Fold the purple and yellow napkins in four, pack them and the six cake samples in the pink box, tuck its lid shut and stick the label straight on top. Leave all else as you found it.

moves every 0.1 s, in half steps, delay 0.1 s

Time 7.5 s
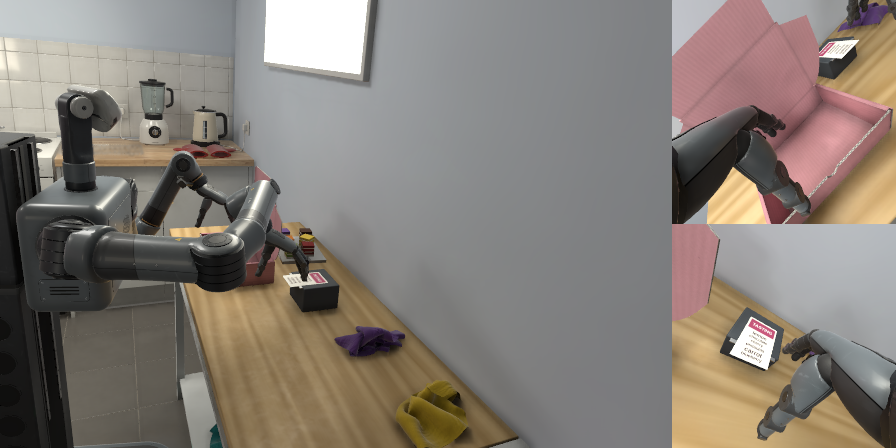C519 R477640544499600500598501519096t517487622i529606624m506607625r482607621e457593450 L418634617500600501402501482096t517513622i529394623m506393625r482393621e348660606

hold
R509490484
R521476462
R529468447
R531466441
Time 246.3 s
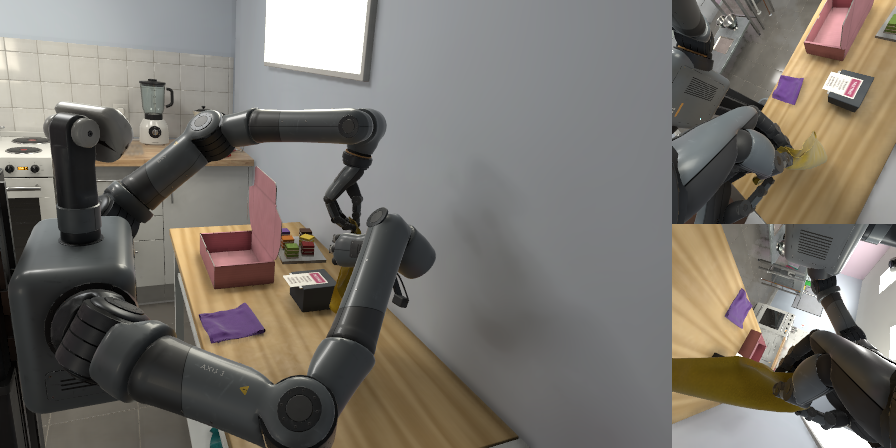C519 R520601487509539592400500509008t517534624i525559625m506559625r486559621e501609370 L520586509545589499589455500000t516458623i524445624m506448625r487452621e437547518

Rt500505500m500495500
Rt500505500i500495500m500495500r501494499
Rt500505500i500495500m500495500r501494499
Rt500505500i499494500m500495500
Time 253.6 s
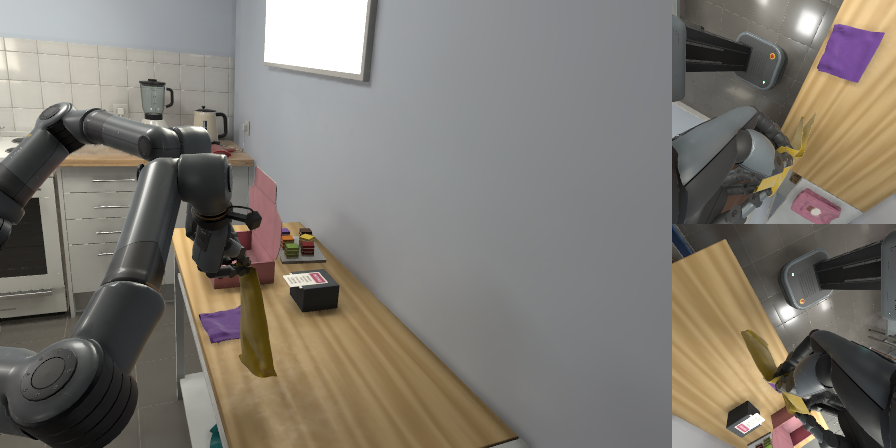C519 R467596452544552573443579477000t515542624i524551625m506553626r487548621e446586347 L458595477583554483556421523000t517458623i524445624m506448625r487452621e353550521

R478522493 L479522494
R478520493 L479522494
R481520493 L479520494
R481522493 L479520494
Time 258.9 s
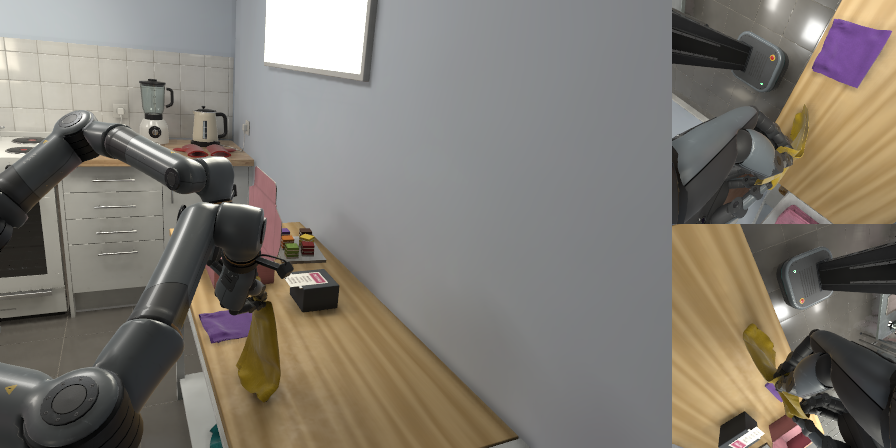C519 R474615456535553577439575476000t515542624i524551625m506553626r487548621e447595348 L466610480579561490561425526000t517458623i524445624m506448625r487452621e363553519

R480482492502494506500 L482474491502496506500
R480480492502494506500 L479474490503496508500
R478482493503494508500 L479474490503494508500
R480482492503496508500 L481474489502494506500e492482488
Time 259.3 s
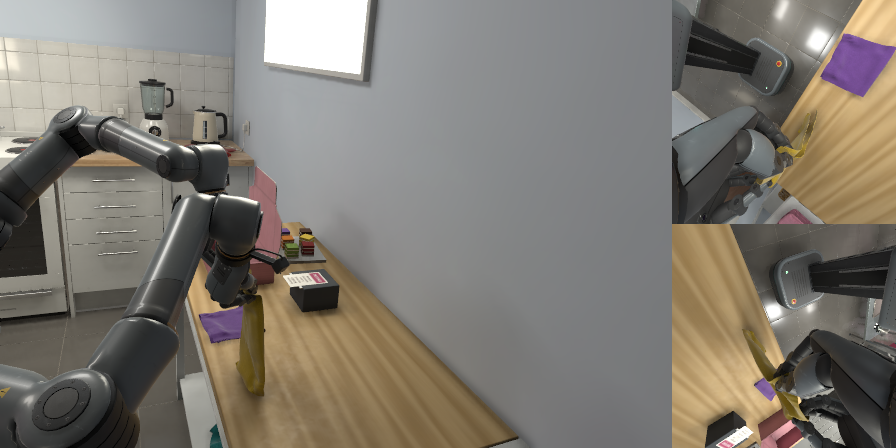C519 R470610455529553580436572475000t515542624i524552625m506553626r487548621e446595346 L461605478576565493564428526000t517458623i524445624m506448625r487452621e362550517

R480482492502496506500 L481474489502496506500
R481482493502494506500 L481476489502496506500
R488488496 L488486493
R496496501
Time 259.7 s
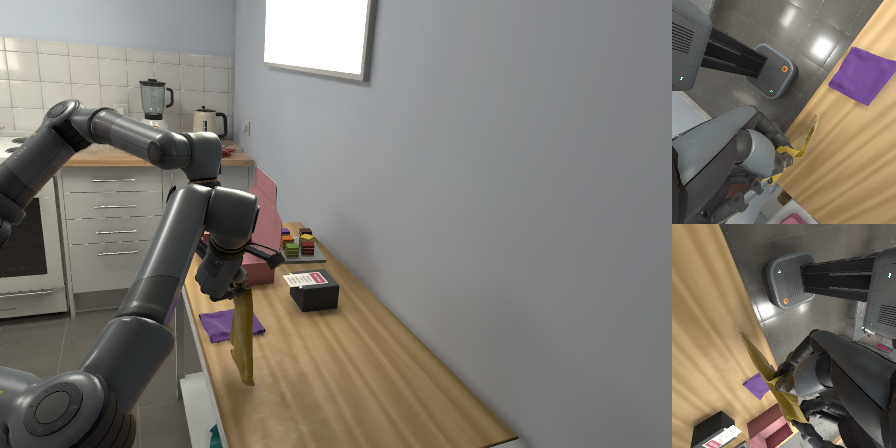C519 R465606453523553581433570473000t515542624i524552625m506553626r487548621e446594345 L457599476573569497567431528000t517458623i524445624m506448625r487452621e361547515

hold
hold
hold
hold
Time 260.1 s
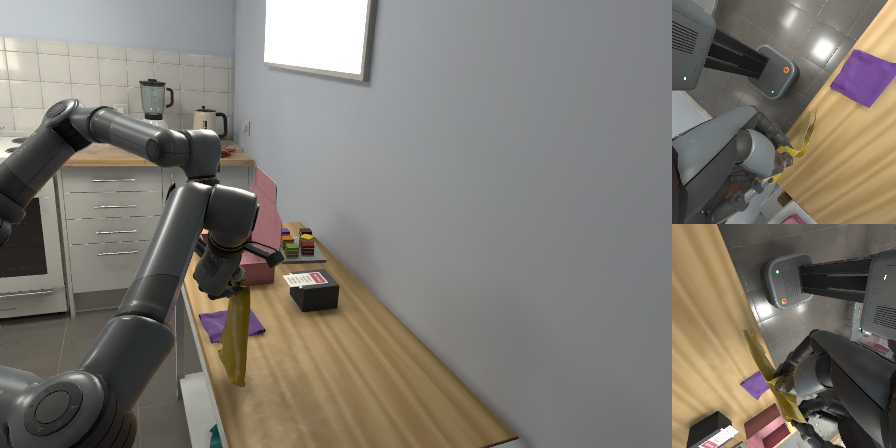C519 R465606453522553582433569473000t515542624i524552625m506553626r487548621e446594345 L457598476572569497567431528000t517458623i524445624m506448625r487452621e360547515

hold
hold
hold
hold
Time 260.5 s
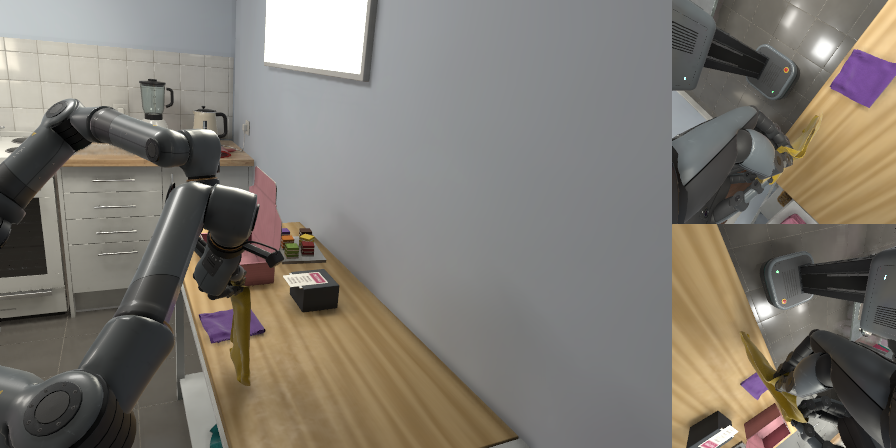C519 R465606453522553582433569473000t515542624i524552625m506553626r487548621e446594345 L457598476572569497567431528000t517458623i524445624m506448625r487452621e360547515

hold
hold
hold
hold
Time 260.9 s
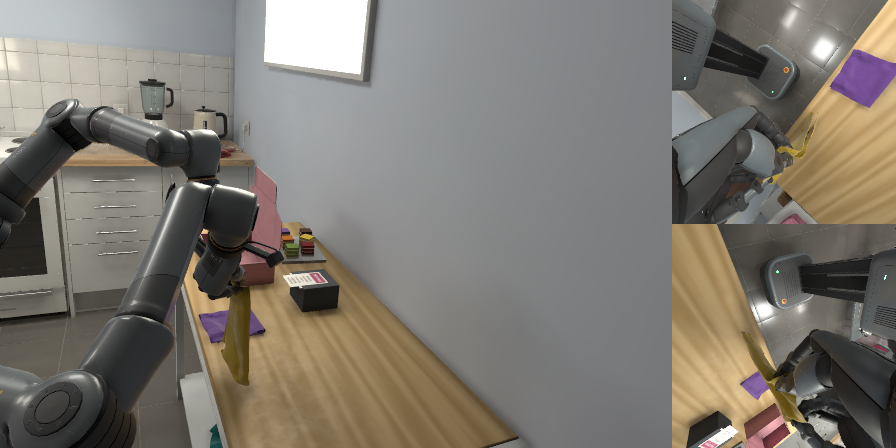C519 R465606453522553582433569473000t515542624i524552625m506553626r487548621e446594345 L457598476572569497567431528000t517458623i524445624m506448625r487452621e360547515

hold
hold
hold
hold
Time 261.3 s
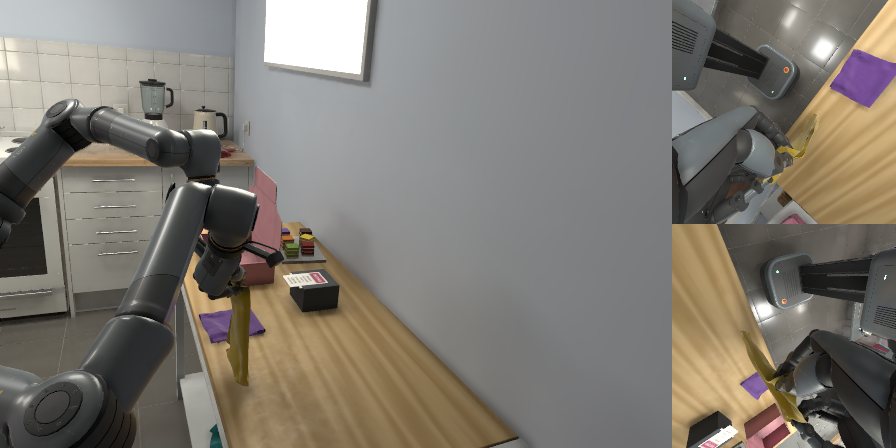C519 R465606453522553582433569473000t515542624i524552625m506553626r487548621e446594345 L457598476572569497567431528000t517458623i524445624m506448625r487452621e360547515

hold
hold
hold
hold
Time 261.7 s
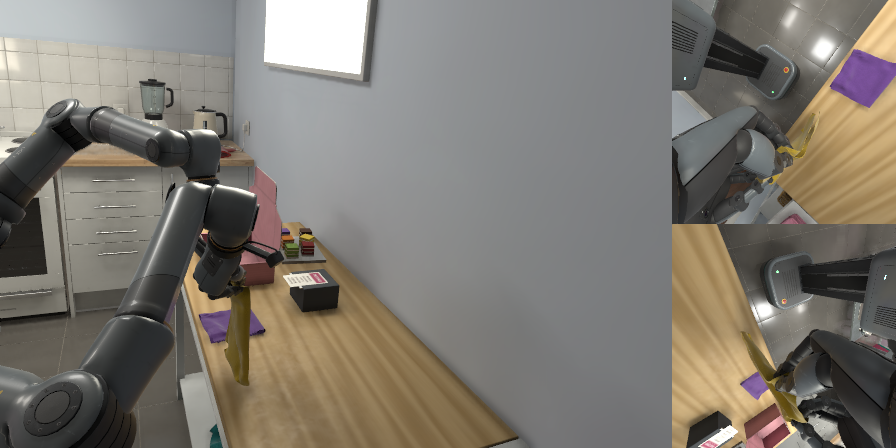C519 R465606453522553582433569473000t515542624i524552625m506553626r487548621e446594345 L457598476572569497567431528000t517458623i524445624m506448625r487452621e360547515

hold
hold
hold
hold
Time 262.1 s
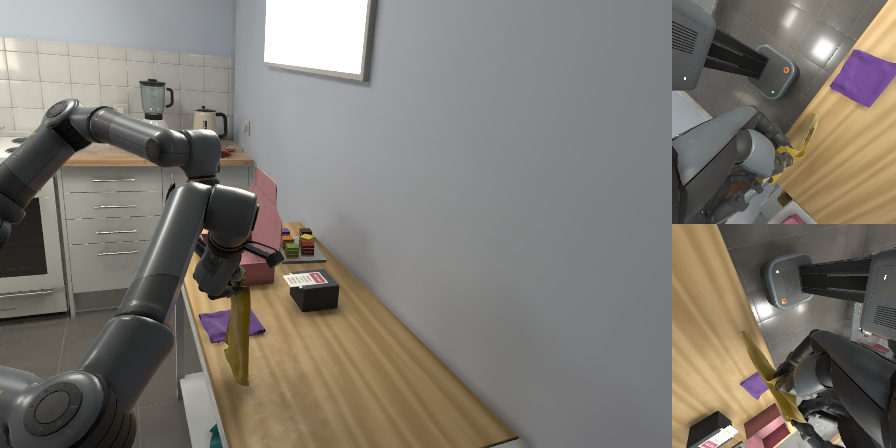C519 R465606453522553582433569473000t515542624i524552625m506553626r487548621e446594345 L457598476572569497567431528000t517458623i524445624m506448625r487452621e360547515

hold
hold
R499504503503496505500 L501492497505496504500
R500506507506492508500 L502486496508492509500
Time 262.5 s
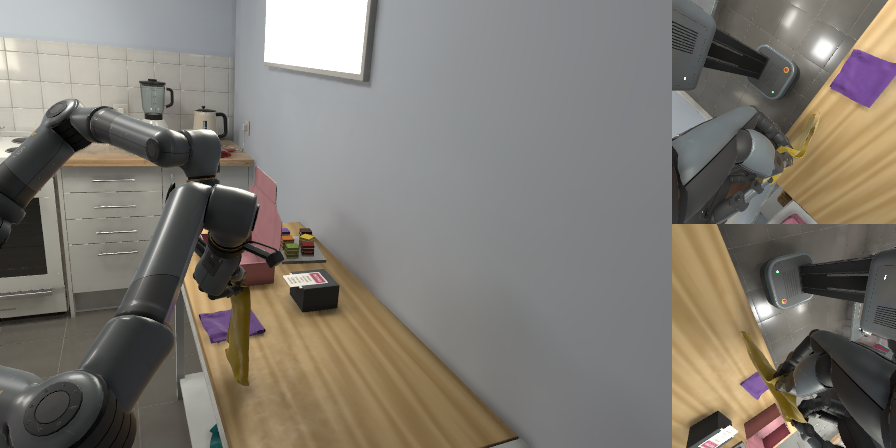C519 R465606453522553582433569473000t515542624i524552625m506553626r487548621e446594345 L457598476572569497567431528000t517458623i524445624m506448625r487452621e360547515

R500508507507492510500 L504484495508490512500
R500508507507492510500 L502484496507490510500
R499506506 L499490498506492506500
hold
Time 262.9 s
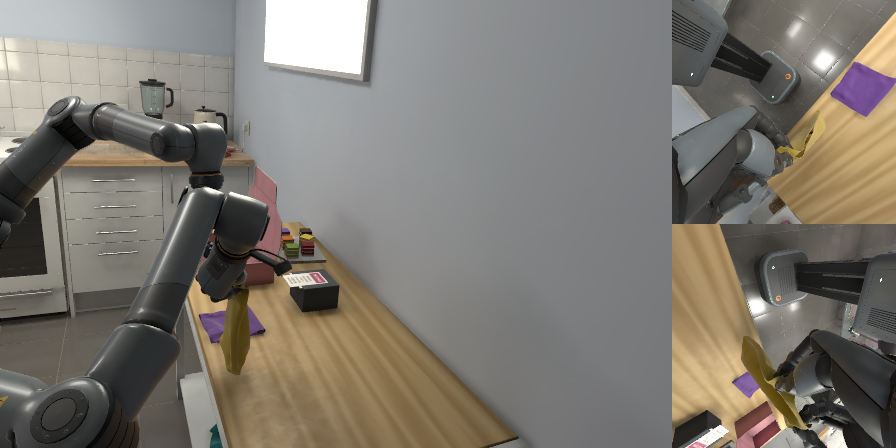C519 R464608455514551585430566473000t515542624i524552625m506553626r487548621e446597346 L457595475567574506570434529000t517458623i524445624m506448625r487452621e364545511

L498500501500500500500
L500500500
hold
hold
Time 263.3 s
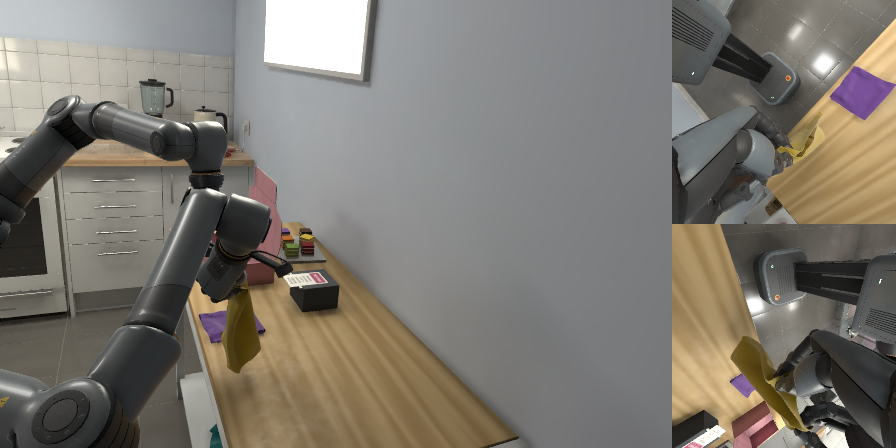C519 R464608455513550585430565472000t515542624i524552625m506553626r487548621e447597346 L457595475566574508570435529000t517458623i524445624m506448625r487452621e365545510

hold
hold
hold
hold
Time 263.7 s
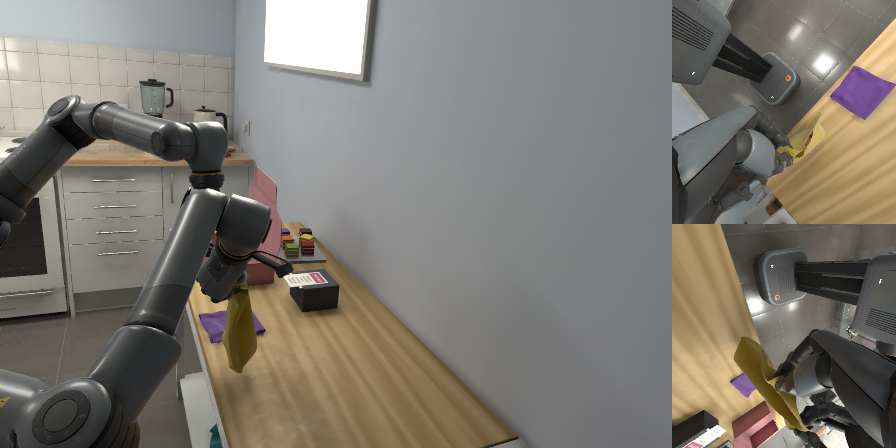C519 R464608455513550585430565472000t515542624i524552625m506553626r487548621e447597346 L457595475566574507570435529000t517458623i524445624m506448625r487452621e365545510

hold
hold
hold
hold
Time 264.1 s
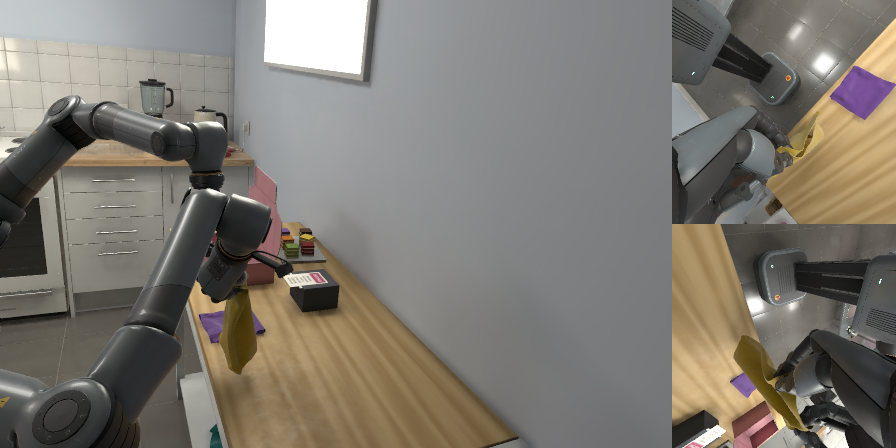C519 R464608455513550585430565472000t515542624i524552625m506553626r487548621e447597346 L457595475566574507570435529000t517458623i524445624m506448625r487452621e365545510

hold
hold
hold
hold
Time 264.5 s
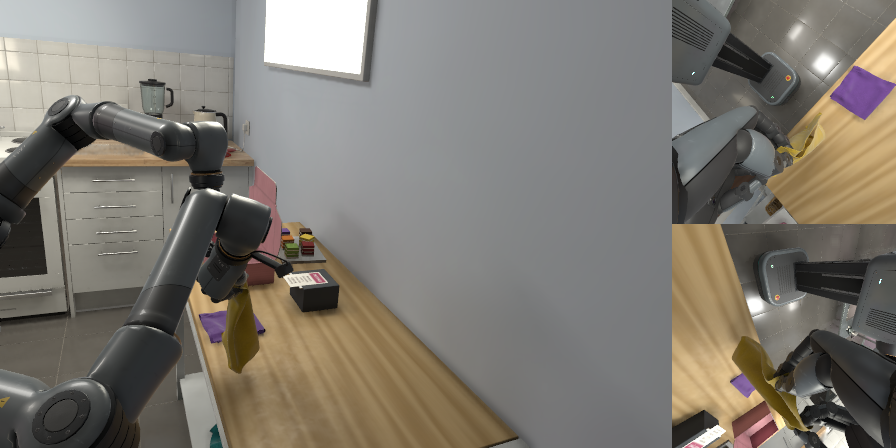C519 R464608455513550585430565472000t515542624i524552625m506553626r487548621e447597346 L457595475566574507570435529000t517458623i524445624m506448625r487452621e365545510

hold
hold
hold
hold
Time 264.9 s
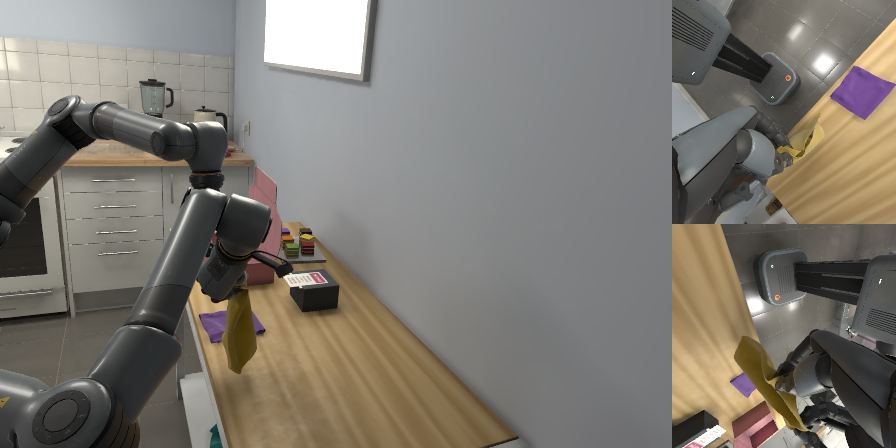C519 R464608455513550585430565472000t515542624i524552625m506553626r487548621e447597346 L457595475566574507570435529000t517458623i524445624m506448625r487452621e365545510

hold
hold
hold
hold
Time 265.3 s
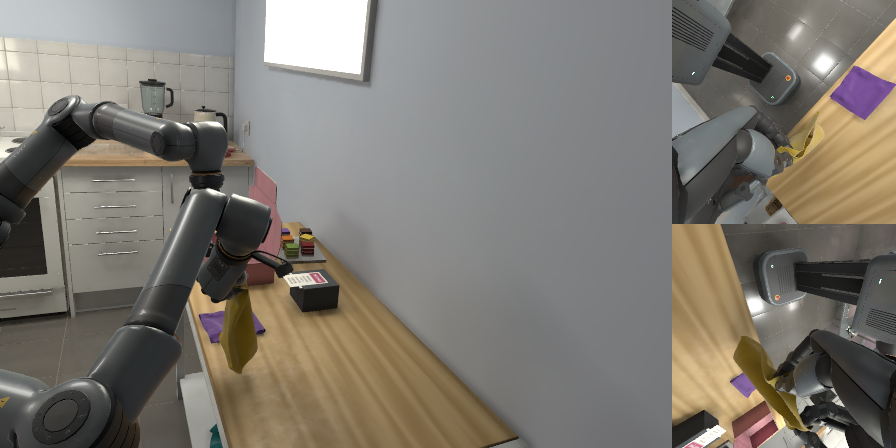C519 R464608455513550585430565472000t515542624i524552625m506553626r487548621e447597346 L457595475566574507570435529000t517458623i524445624m506448625r487452621e365545510

hold
hold
hold
hold
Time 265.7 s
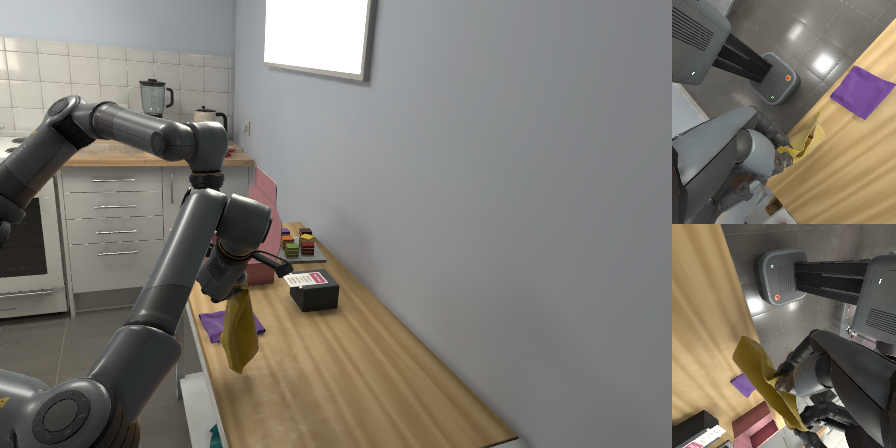C519 R464608455513550585430565472000t515542624i524552625m506553626r487548621e447597346 L457595475566574507570435529000t517458623i524445624m506448625r487452621e365545510

hold
hold
hold
R501500494501496497500 L497502492499496498500
R504500488501492497500 L496504486498494497500
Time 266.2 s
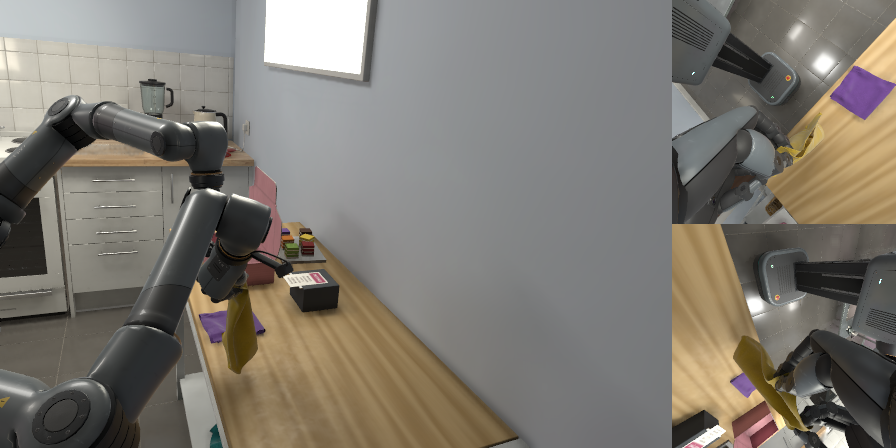C519 R464608455513550585430565472000t515542624i524552625m506553626r487548621e447597346 L457595475566574507570435529000t517458623i524445624m506448625r487452621e365545510

R504500485501490497500 L496504483499492496500
R506500487498490497500 L497504485501492497500
R506500487498492497500 L497504485499492498500
R504500488501492497500 L497504485498492497500e494490492
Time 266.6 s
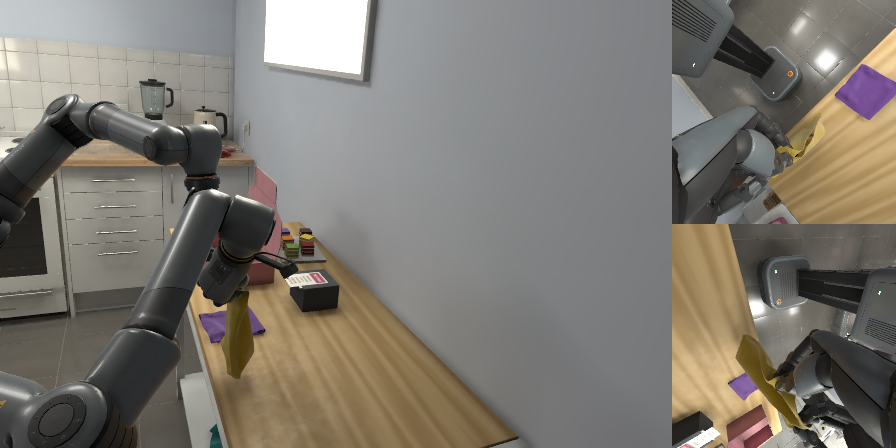C519 R465608452509550586433567468000t515542624i524552625m506553626r487548621e446598345 L456596472568573511567433533000t517458623i524445624m506448625r487452621e364544510

R506500487501492497500e496496491 L496504483499492496500
R504500485498490497500e499490496 L494504484499492496500
R504500485498490497500 L496504486498492497500
R505500489501492497500 L497504488499492498500
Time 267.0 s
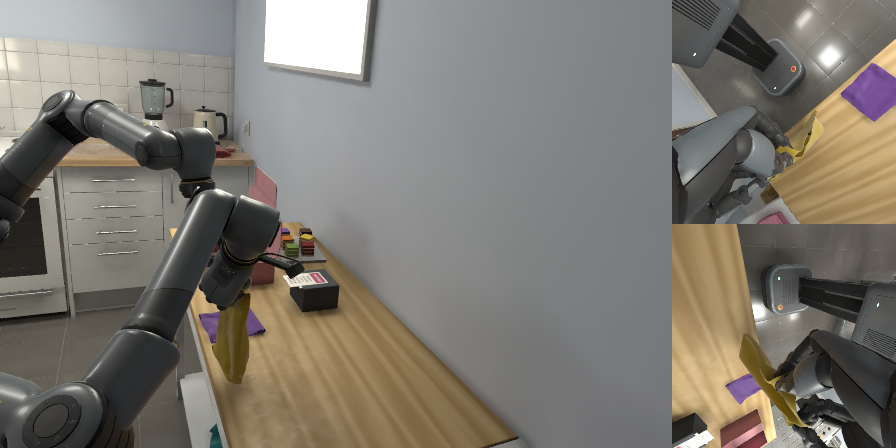C519 R466608449504550586437568463000t515542624i524552625m506553626r487548621e446597344 L456597469569571515562432538000t517458623i524445624m506448625r487452621e363541508

R504500495 L499504491
L499500496499498498500
R499500498
R500500500 L498500501
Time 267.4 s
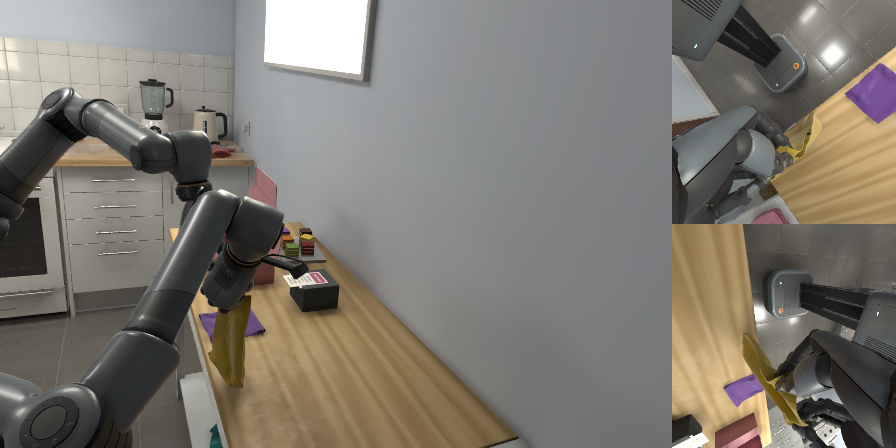C519 R467608448502550587439569461000t515542624i524552625m506553626r487548621e446597343 L455597467569570517560431541000t517458623i524445624m506448625r487452621e363541508

R504506502499498498500 L504508502502498499500
R509512503501496497500 L508514502
R512516504502496496500 L511516502503498498500
R512518504 L509516503502496496500
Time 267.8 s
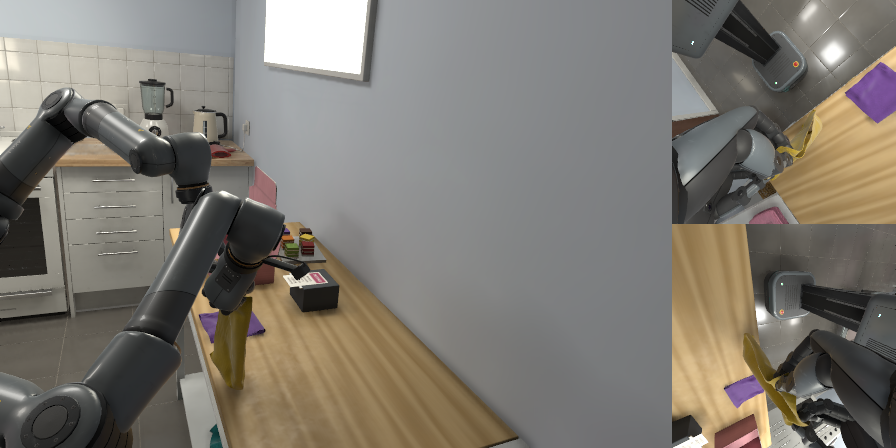C519 R467609448501550587441570460000t515542624i524552625m506553626r487548621e446597344 L456599467569570518559430541000t517458623i524445624m506448625r487452621e364541507

R511516505501498497500 L507516503502496496500
R511516505502496496500 L508514504
R511516505 L509516503501498497500
R513516506502498499500 L511518502501496497500
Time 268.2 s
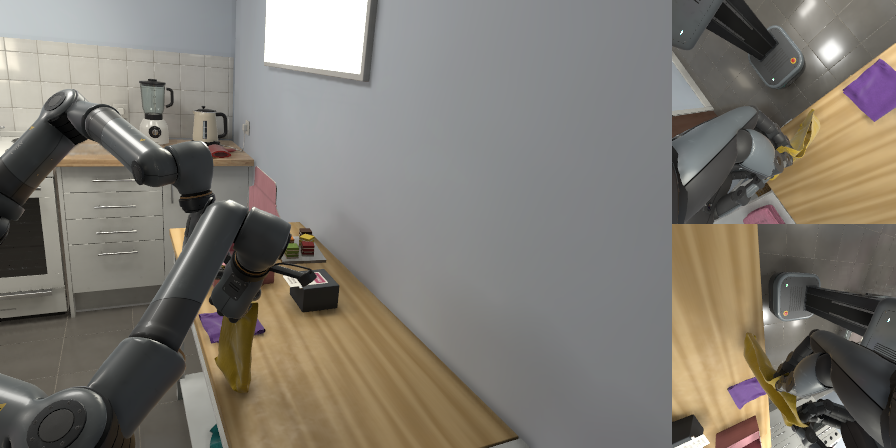C519 R470613449500549587443572460000t515542624i524552625m506553626r487548621e446599344 L458602468571568521557428541000t517458623i524445624m506448625r487452621e365541507

R514516507502498496500 L512518504503498498500
R516518509 L514518507
R516518509502500496500 L516518509502500496500
R517518508 L518518509
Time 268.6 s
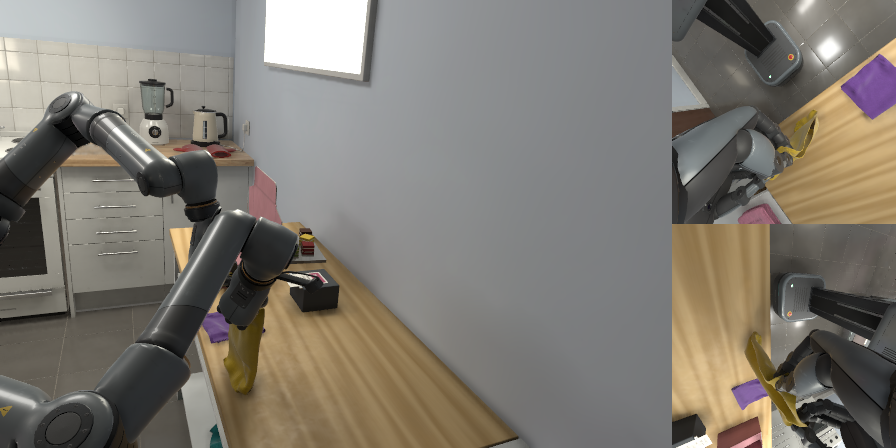C519 R473617451500547588445573460000t515542624i524552625m506553626r487548621e446601346 L461606469571566523555427541000t517458623i524445624m506448625r487452621e368543507

R517518508502500499500 L517518508502500496500e507508493
R517518508502500496500e502506506 L517518508e507506493
R517518508e502502506 L517516508501500497500
R517516508502500496500e502502506 L516518509501500497500
